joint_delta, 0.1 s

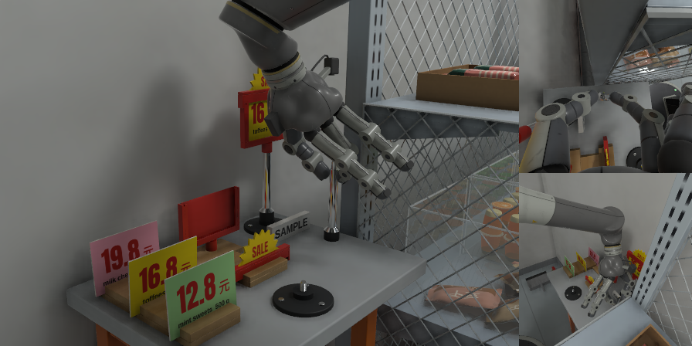R joints 2 24 -15 85 -52 90 158, 569 -264 118, -18 -47 -86, -97 25 7, 19, tips 0 -24 175, 30 123 159, 0 18 176, -30 122 159. Torso joints 521. Base. Camera 167 504 363, 55 -78 -28, -82 -58 0

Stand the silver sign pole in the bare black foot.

R501502501507505488509507t500499501i500502498m500506502r500502498
